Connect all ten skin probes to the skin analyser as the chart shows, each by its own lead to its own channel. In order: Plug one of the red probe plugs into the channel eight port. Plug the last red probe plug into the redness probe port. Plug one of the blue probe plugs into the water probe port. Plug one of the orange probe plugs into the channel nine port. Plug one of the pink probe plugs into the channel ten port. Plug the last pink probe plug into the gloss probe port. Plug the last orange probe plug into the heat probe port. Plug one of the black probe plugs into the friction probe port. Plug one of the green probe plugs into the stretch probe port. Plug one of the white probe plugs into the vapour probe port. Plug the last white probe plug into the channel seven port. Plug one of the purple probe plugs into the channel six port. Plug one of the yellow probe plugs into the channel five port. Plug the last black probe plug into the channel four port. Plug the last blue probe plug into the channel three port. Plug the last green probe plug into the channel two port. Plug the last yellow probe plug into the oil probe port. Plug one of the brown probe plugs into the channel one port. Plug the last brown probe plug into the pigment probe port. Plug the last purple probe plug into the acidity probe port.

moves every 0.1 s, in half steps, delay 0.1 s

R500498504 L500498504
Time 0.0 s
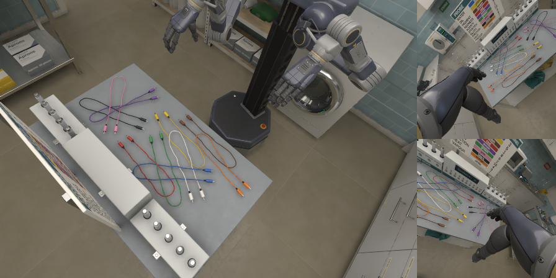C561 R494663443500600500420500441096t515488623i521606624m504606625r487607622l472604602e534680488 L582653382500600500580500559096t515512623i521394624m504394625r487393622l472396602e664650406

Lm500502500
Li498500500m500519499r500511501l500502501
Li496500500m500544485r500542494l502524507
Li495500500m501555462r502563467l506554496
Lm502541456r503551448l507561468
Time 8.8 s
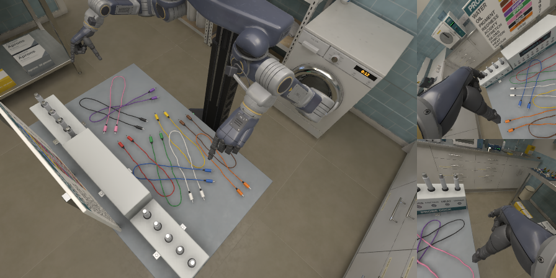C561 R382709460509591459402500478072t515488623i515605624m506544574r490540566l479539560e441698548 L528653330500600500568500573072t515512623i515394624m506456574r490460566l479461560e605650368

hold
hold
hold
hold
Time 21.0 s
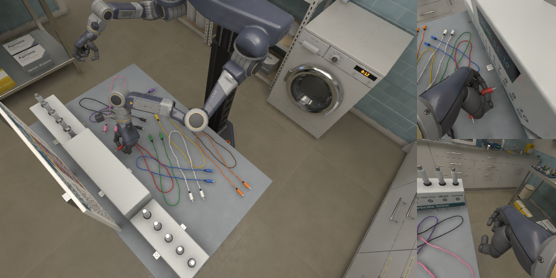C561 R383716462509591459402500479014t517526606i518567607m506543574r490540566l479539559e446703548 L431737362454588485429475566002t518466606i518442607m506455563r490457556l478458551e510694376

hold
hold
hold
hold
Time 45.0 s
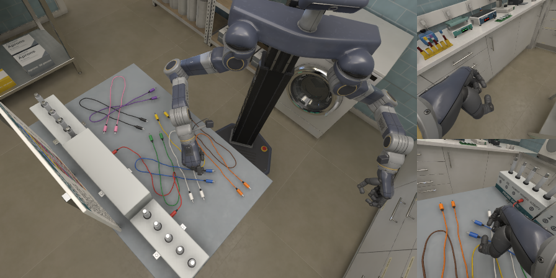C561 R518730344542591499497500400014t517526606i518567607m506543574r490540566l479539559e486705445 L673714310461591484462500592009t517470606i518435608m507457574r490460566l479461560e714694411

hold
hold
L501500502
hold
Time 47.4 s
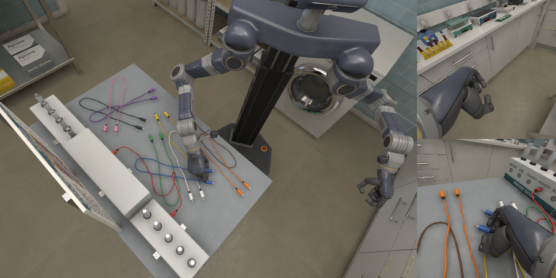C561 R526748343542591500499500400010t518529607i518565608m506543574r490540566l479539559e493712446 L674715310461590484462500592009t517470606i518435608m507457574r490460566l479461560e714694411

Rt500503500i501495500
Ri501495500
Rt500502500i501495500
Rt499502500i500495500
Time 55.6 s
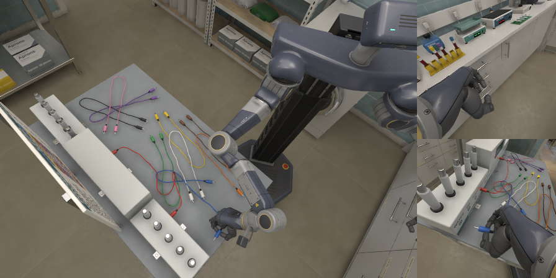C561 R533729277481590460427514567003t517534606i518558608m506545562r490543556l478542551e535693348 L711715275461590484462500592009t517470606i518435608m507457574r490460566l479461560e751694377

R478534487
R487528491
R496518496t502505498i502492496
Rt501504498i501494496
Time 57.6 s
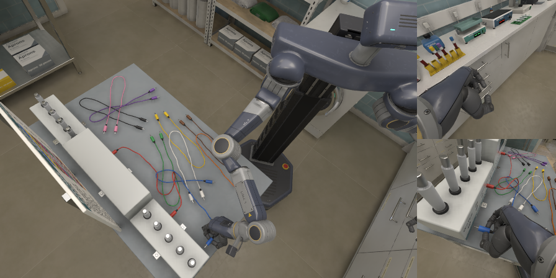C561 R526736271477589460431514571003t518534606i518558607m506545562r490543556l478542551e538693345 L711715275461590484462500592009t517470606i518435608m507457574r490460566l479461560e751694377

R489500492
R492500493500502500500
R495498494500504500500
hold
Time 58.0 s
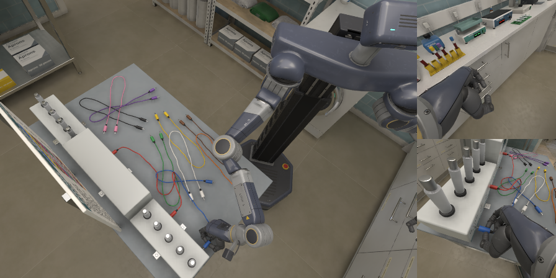C561 R525737269476589460432514572003t517534606i518558607m506545562r490543556l478542551e539692344 L711715275461590484462500592009t517470606i518435608m507457574r490460566l479461560e751694377

R496498500498502501500t502505498i502493497
Rt502507497i502491496
R496500500t502508497i502490495
Rt501512494i501487494
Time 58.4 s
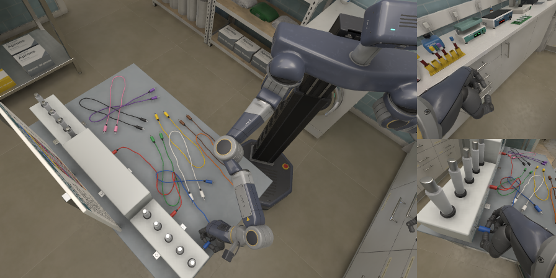C561 R524736268475588460432514572003t518534606i519557607m506545562r490543556l478542551e539692344 L711715275461590484462500592009t517470606i518435608m507457574r490460566l479461560e751694377

R494498496500504500500t502519489i503482489m500500501l500500501
R491498491500510500500t502521488i501480487
R494496488500512500500t504520488
R494498492500512500500i503479485l501500500
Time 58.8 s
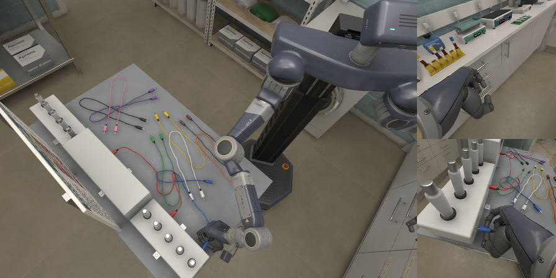C561 R523736267474588462436514576001t514535605i520557608m506545563r490543556l478542551e542691341 L711715275461590484462500592009t517470606i518435608m507457574r490460566l479461560e751694377

R493498495498512501500t506520488m500500499
R490498494498510501500
R489498492500508500500
R487498491500508500500
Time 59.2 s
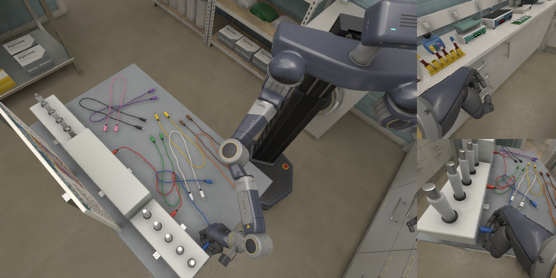C561 R523736267470588464443514581001t513536605i518557608m506545563r490543556l478542551e544689338 L711715275461590484462500592009t517470606i518435608m507457574r490460566l479461560e751694377

R487498491
R486498489497504499500
hold
R490500494500500500500
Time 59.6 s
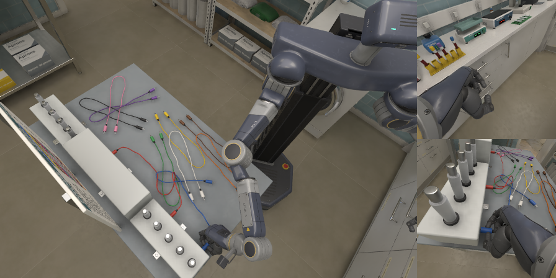C561 R522736266469588465446514583000t512536605i518557608m506545562r490543556l478542551e546688337 L711715275461590484462500592009t517470606i518435608m507457574r490460566l479461560e751694377

R495500498500494500500
R498500501500488500500e484502513
R501500506500482500500
R505500509500480500500
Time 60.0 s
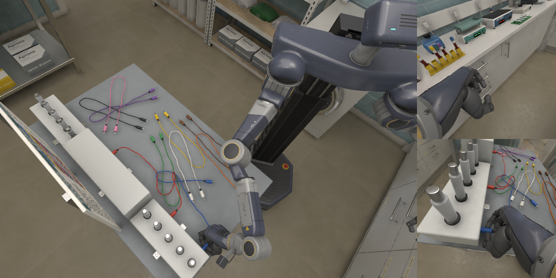C561 R522736266471588464443514581000t513536605i518557608m506545562r490543556l478542551e544688338 L711715275461590484462500592009t517470606i518435608m507457574r490460566l479461560e751694377

R505500509500486500500
Rt506519489i504481488
Rt506521487i505480486
hold
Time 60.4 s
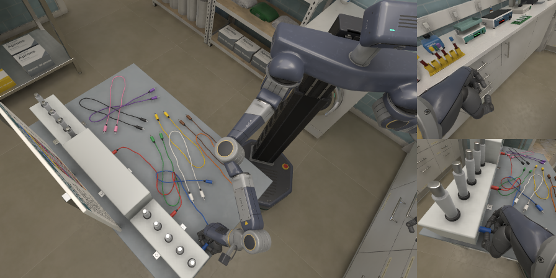C561 R522736266474588461435514575001t515535606i519557608m506545562r490543556l478542551e540690342 L711715275461591484462500592009t517470606i518435608m507457574r490460566l479461560e751694377

Rt504516491i503484490
Rt501506497i501494497
Rt500499500i500501500
Rt500498500i500502500
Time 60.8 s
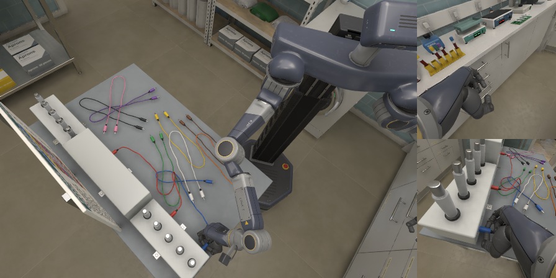C561 R522736266474588461435514575002t515535606i519557608m506545562r490543556l478542551e540690342 L711715275461591484462500592009t517470606i518435608m507457574r490460566l479461560e751694377

Rt500497500i500503499
Rt500496499i500503499
Rt500494500i499506499m500499505r500500503l501498502
Rt501498500m500498507r500499504l500499503
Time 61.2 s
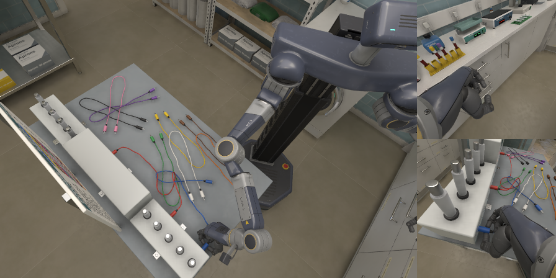C561 R523736267474588461435514575007t515531606i518561608m506545562r490543556l478542551e540690342 L711715275461590484462500592009t517470606i518435608m507457574r490460566l479461560e751694377

Ri499503500m500499508r500498507l501498506
Rt502501500m500500506r500499504l500500504
Rt501501500i500499500m500500505r500501503l500500502
R499498503m500500502r500500502l500500502
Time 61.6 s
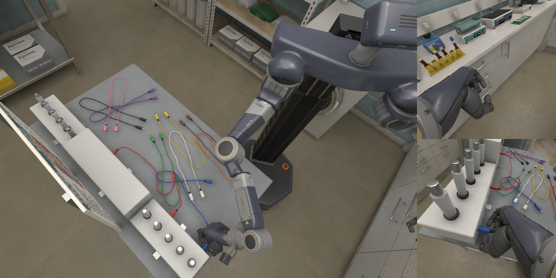C561 R523736267474588461435514575011t517529606i517565608m506544572r490541562l478540557e540690342 L711715275461590484462500592009t517470606i518435608m507457574r490460566l479461560e751694377

R499494503m500500502r500500502
R501482506
R506472508500498500500r500500501l501500501
R522468507500490500500r500499501
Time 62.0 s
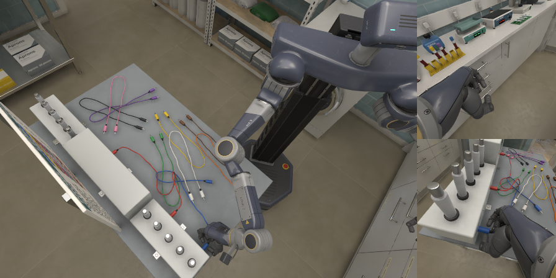C561 R523735267474588461435514575010t517529606i518565608m506543574r490541564l478540558e540690342 L711715275461590484462500592009t517470606i518435608m507457574r490460566l479461560e751694377

R540470504502482499500
R562478498503474501500r500499501l500499501e501496497
R578486494504468503500e506498495
R582492494502464504500e511504495
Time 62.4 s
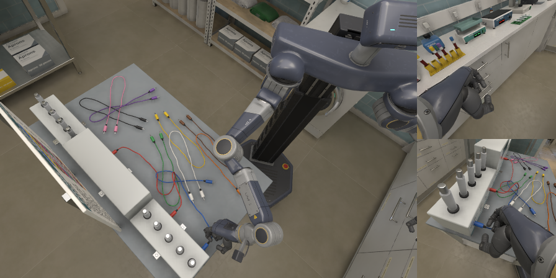C561 R534728267480589458424513563010t517530606i518565608m506543574r490540566l479539559e539689342 L711715275461590484462500592009t517470606i518435608m507457574r490460566l479461560e751694377

R582496494501464502500e512506494
R578498494503466501500e514504493
R576500495503466501500e515502490
R578500494501466502500e517502489
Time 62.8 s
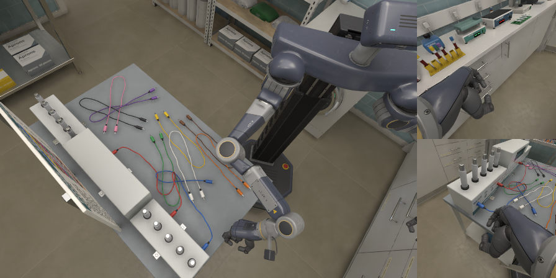C561 R550728265489589456411510544010t517530606i518565608m506543574r490540566l478539560e541690341 L711715275461590484462500592009t517470606i518435608m507457574r490460566l479461560e751694377

R580498493501464502500e518500486
R578498494502464504500e520498486
R573498494501466502500e520496486
R577500492501466502500e521494485
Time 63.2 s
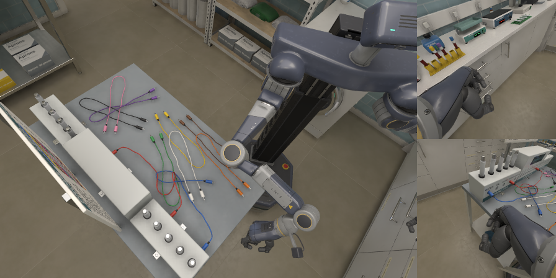C561 R570728263500590456402507516010t517530606i518565608m506543574r490540566l478539560e546690338 L711715275461590484462500592009t517470606i518435608m507457574r490460566l479461560e751694377

R580498493501466502500
R580498493499464503500
R580498493499464503500
R578500494501464502500e526494485
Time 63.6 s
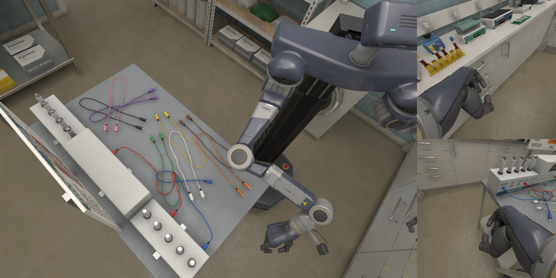C561 R588728261509590457401505489010t517530606i518565608m506543574r490540566l478539560e552690334 L711715275461590484462500592009t517470606i518435608m507457574r490460566l479461560e751694377

R575498493499466503500e525488483
R575498493499466503500e528490484
R580500493499464503500e530492485
R581500492499464503500e531494486
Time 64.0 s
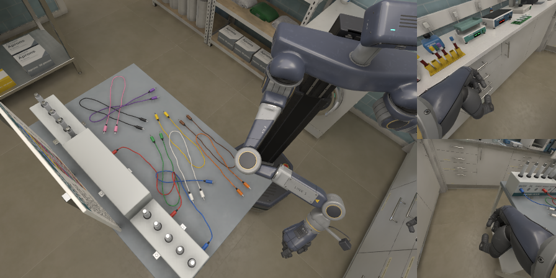C561 R604728260517590461406503467010t517530606i518565608m506543574r490540566l478539560e556688332 L711715275461590484462500592009t517470606i518435608m507457574r490460566l479461560e751694377

R581502492499464503500e531492486
R575506493498466501500e530496489
R567510495498470501500e527496491
R547508496498478501500
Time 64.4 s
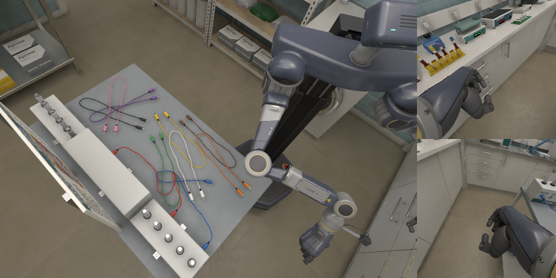C561 R622729258525591466418501443010t517530606i518565608m506543574r490540566l478539560e563686329 L711715275461590484462500592009t517470606i518435608m507457574r490460566l479461560e751694377

R530504498498486501500
R514502502
R504500503500498500500
hold
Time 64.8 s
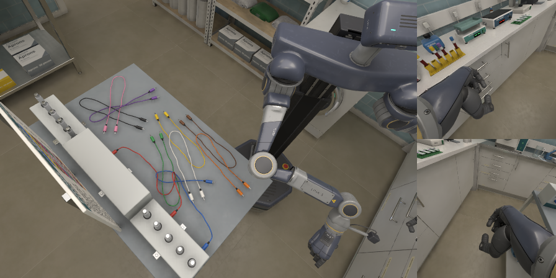C561 R630730257528591468425500434010t517530606i518565608m506543574r490540566l478539560e567686328 L711715275461590484462500592009t517470606i518435608m507457574r490460566l479461560e751694377

hold
R497498504
hold
B497496500
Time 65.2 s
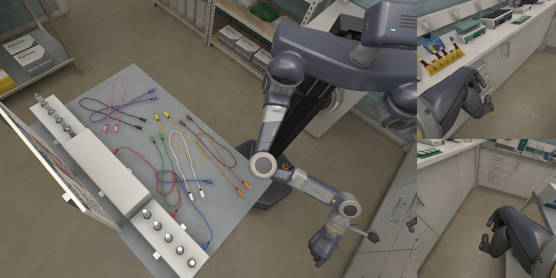C561 R630730257528591469425500434010t517530606i518565608m506543574r490540566l478539560e566686328 L711715275461590484462500592009t517470606i518435608m507457574r490460566l479461560e751694377

B493488500
B488479500
R492496506499500498500 B483471500
B478464500
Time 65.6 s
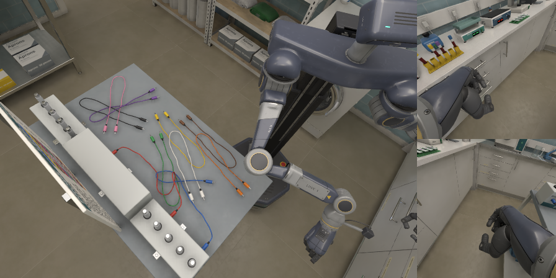C561 R625731262528591469425500434010t517530606i518565608m506543574r490540566l478539560e562686332 L706715280460590484462500592009t517470606i518435608m507457574r490460566l479461560e747694381

B475458500
B472452499
B469448499
B467444500
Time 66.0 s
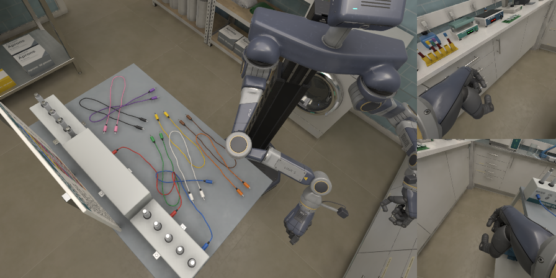C561 R608730278528591469425500434010t517530606i518565608m506543574r490540566l478539560e546686346 L689715295461590484462500592009t517470606i518435608m507457574r490460566l479461560e732694395

B466442500
B465441500
B465442499
B466444499
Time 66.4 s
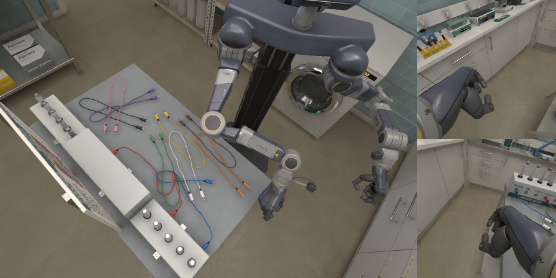C561 R586730298528591468425500434010t517530606i518565608m506543574r490540566l478539560e525686366 L667715316461591484462500592009t517470606i518435608m507457574r490460566l479461560e710694415

B468447500
B471451500
B474456500
B478463500
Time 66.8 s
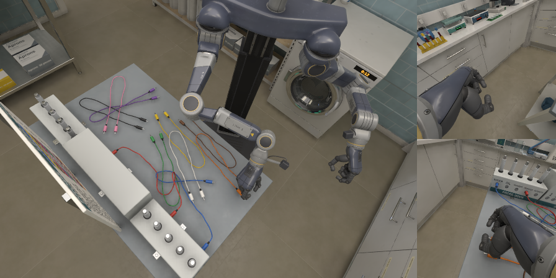C561 R565730318528591468425500434010t517530606i518565608m506543574r490540566l478539560e502686389 L646715336461591484462500592009t517470606i518435608m507457574r490460566l479461560e686694437

B482470500
B487477499
R503500501 B491485500
hold
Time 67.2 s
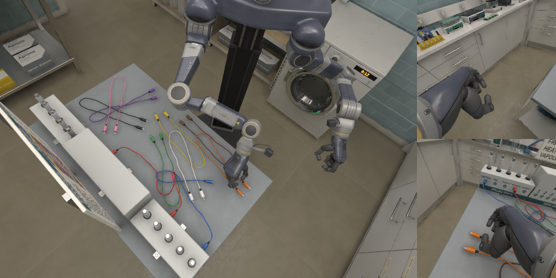C561 R555730327528591468425500434010t517530606i518565608m506543574r490540566l478539560e493686397 L636715344461591484462500592009t517470606i518435608m507457574r490460566l479461560e677694445

hold
hold
hold
hold
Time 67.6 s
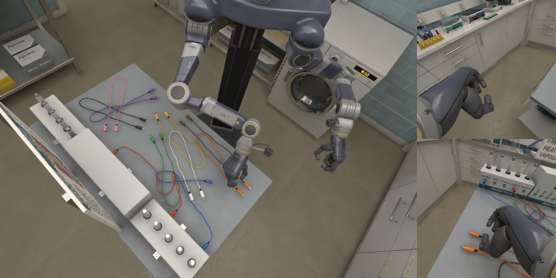C561 R556731326528591469425500434010t517530606i518565608m506543574r490540566l478539560e493686397 L637715344460590484462500592009t517470606i518435608m507457574r490460566l479461560e677694446

hold
hold
hold
hold
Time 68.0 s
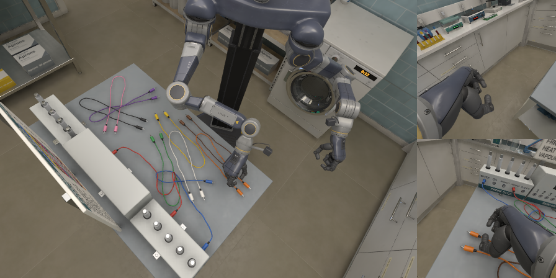C561 R556730327528591468425500434010t517530606i518565608m506543574r490540566l478539560e493686397 L637715344461590484462500592009t517470606i518435608m507457574r490460566l479461560e677694446

R501508497502500499500t500498500i500502500
R502518495503500496500
R507532487505500493500t500498500
R510544479506502490500
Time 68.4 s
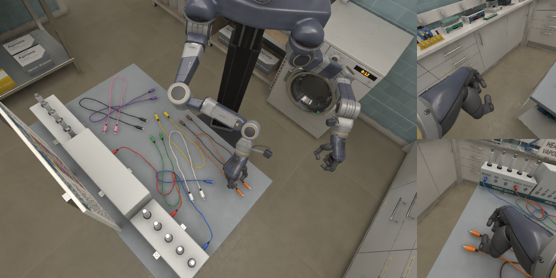C561 R557733325530591470425503434012t517528606i518566608m506544574r490540566l478539560e493687398 L637715344461590484462500592009t517470606i518435608m507457574r490460566l479461560e677694446

R510552479507502492500
R508552485505500493500
R504540491e514508502
R499528498
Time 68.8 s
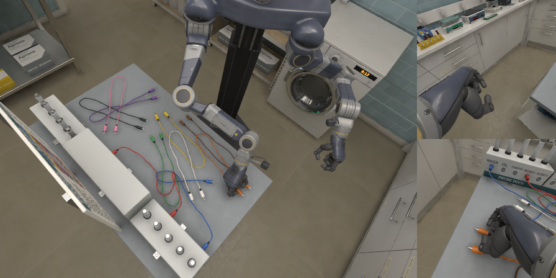C561 R559745321535590475425510435013t517527606i518567608m506544574r490540566l478539560e498691398 L637715344461590484462500592009t517470606i518435608m507457574r490460566l479461560e677694446

R498516501
R499510503
R500508504
hold
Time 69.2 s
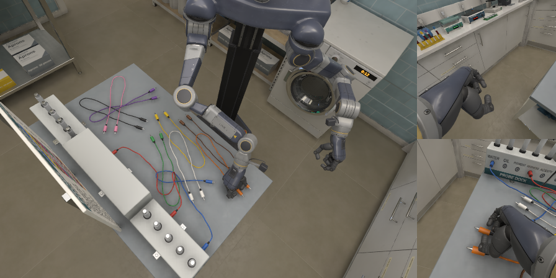C561 R559747321535590474425511435013t518527606i518567608m506544574r490540566l478539560e499692399 L637715344461590484462500592009t517470606i518435608m507457574r490460566l479461560e677694446

hold
hold
hold
Rt499504500i500496500
Rt499505500i500495500
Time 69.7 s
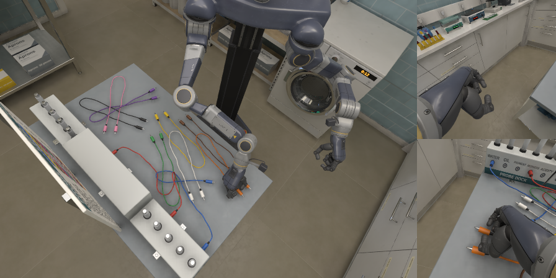C561 R559747321536590474425511435013t518527606i518566608m506544574r490540566l478539560e499692399 L637715344461590484462500592009t517470606i518435608m507457574r490460566l479461560e677694446

hold
Ri500495500
Ri500495500
R500506504t499501501i500495500
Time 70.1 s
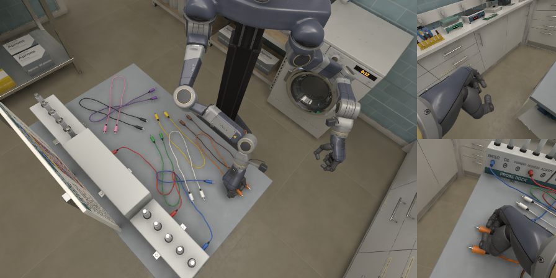C561 R559748320536590474425511435004t518533606i518561608m506544574r490540566l478539560e499692399 L637715344461590484462500592009t517470606i518435608m507457574r490460566l479461560e677694446

Ri500495500
Rt500502499i501497498m500500499r500500499l501501499
Rt501507496i502493496m500500497r500500497l501500497
Rt501512493i502490493
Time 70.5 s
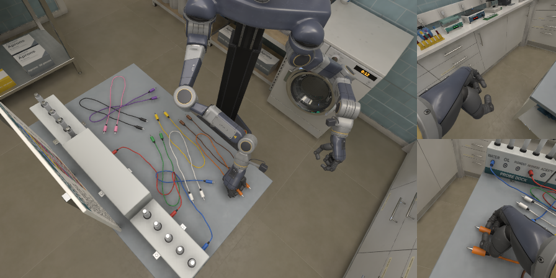C561 R559748321535590474425510435003t518533606i519557607m506544574r490540565l479539559e499692399 L637715344461590484462500592009t517470606i518435608m507457574r490460566l479461560e677694446

R499500503t501511494i501491495m500500497r500500497l501500497
R499494503t501512494i502489494m500500497r500500497l501500497
R496484504500502500500m500500497
R481470512500506500500t501508496i502492496m500500497r500500497l500500498
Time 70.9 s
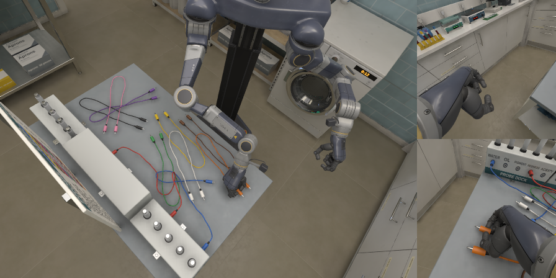C561 R559748321535590474425510435001t518534605i518557607m506544570r490540562l479539556e499692399 L637715344461590484462500592009t517470606i518435608m507457574r490460566l479461560e677694446

R465458520502512499500t500505498i500495498m500500497r500501497l500500498
R441452530501520497500m500500497l500501498e452492507
R422452540501526497500t500506497i500493497m500500497r500501498l500501498e441494512
R414452546503530496500t501507496i501492496m500500497r500501498e439498517
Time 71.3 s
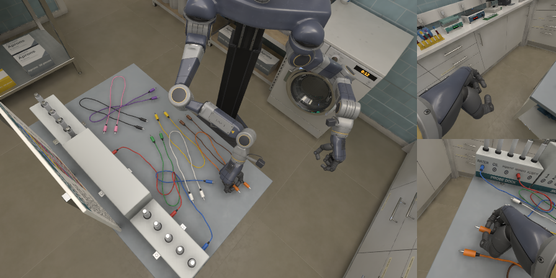C561 R550739325533590471418511444002t518534606i519558608m506544566r490540558l479540553e489691400 L637715344461590484462500592009t517470606i518435608m507457574r490460566l479461560e677694446

R412452547503530496500t501509495i501491495m500501498l500501499e441500521
R411454545503530496500t501510495i502490495m500501498r500501499e444498522 L499498503
R408458540502530499500t501511494i502489494r499501499l500501499e449498524
R403466529502532499500t501512494i502488493l500501499e453500526
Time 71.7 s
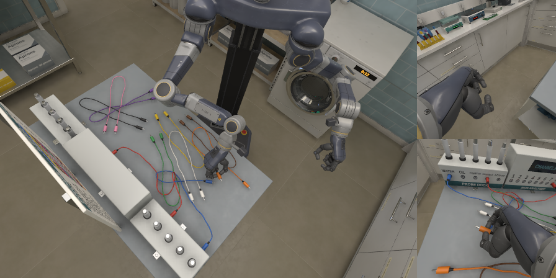C561 R530729335528589465408514464002t518534606i518557608m506545563r490541557l478541552e476691406 L637715344461590484462500592009t517470606i518435608m507457574r490460566l479461560e677694446

R399478518503532496500r500501499e454500528
R394488507503530496500e456500529
R392494499501530497500t501510495i502490495r500501500e461500529
R391496497501532497500t501506497i501494497e464500527
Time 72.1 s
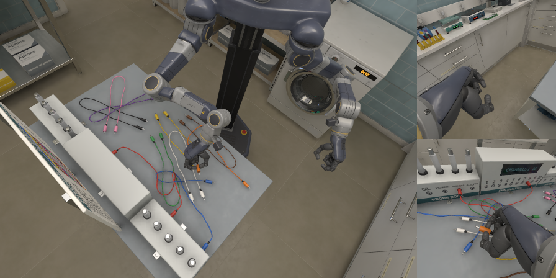C561 R508724337521589460402517486002t518534606i518557608m506545562r490542556l478542551e466691412 L637715344461590484462500592009t517470606i518435608m507457574r490460566l479461560e677694446

R392496499501532497500t501505497i501495497e469502527
R398496507499528498500e470500529
R404498518499528498500e469502531
R406502532499530498500e468506539
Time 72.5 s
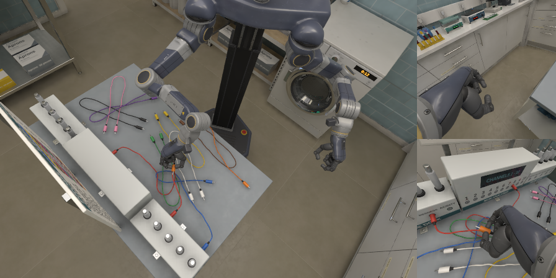C561 R487724337514589457402519506002t518534606i518557608m506545562r490543556l478542551e461691417 L637715344461590484462500592009t517470606i518435608m507457574r490460566l479461560e677694446

R405504542498530496500e467510546
R404502549498530496500e469512549
R404504553501530497500e472512550
R407508556499530498500e476514550
